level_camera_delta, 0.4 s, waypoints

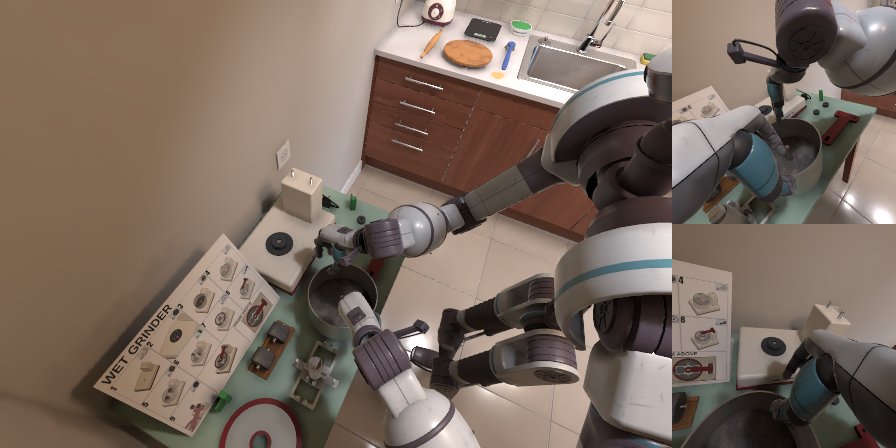R 10 863 492, -22 97 -13, -55 -1 83, 23, tips 22 27 153, 22 88 154, 9 54 93. L 108 837 318, 22 95 22, 59 5 -81, 23, tips 22 -28 153, 22 -89 155, 8 -54 93. Base. Camera 1030, 4 81 59, 100 -4 0

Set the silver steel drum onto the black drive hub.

R500500500500500500501t500501500i500500500m500500500 L507526501492503502499t500500500i500500499m500500500 B500500500
